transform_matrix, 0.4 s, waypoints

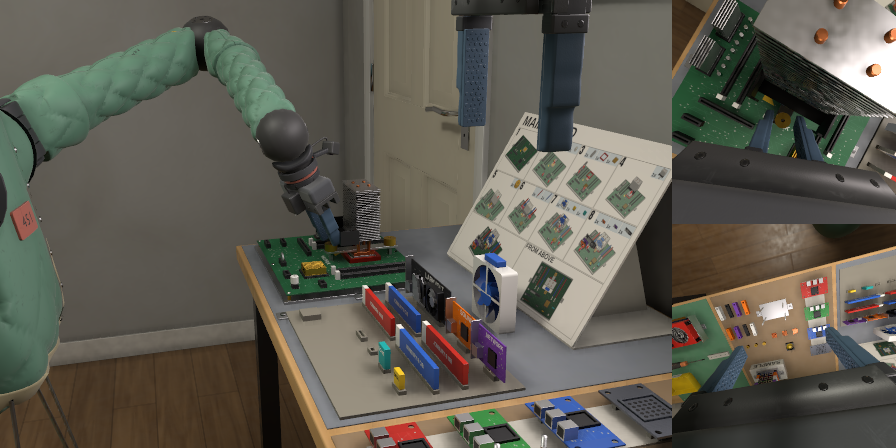R 577 -591 362, 0 0 -100, 0 100 0, 110. L 627 135 60, 40 12 -91, 29 -96 0, 29. Base. Camera 324 -1054 435, 25 93 -28, 96 -26 -2
right matrix: -1.000 0.000 -0.002 0.577 0.000 1.000 0.001 -0.591 0.002 0.001 -1.000 0.362; gripper: 0.110
left matrix: 0.869 0.290 0.402 0.627 0.264 -0.957 0.120 0.135 0.420 0.002 -0.908 0.060; gripper: 0.029
base: 0.000 0.000 0.000

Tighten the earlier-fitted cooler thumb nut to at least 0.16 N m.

right matrix: -1.000 0.000 -0.001 0.576 0.000 1.000 0.001 -0.590 0.001 0.001 -1.000 0.362
left matrix: 0.865 0.290 0.410 0.627 0.264 -0.957 0.121 0.135 0.428 0.004 -0.904 0.048
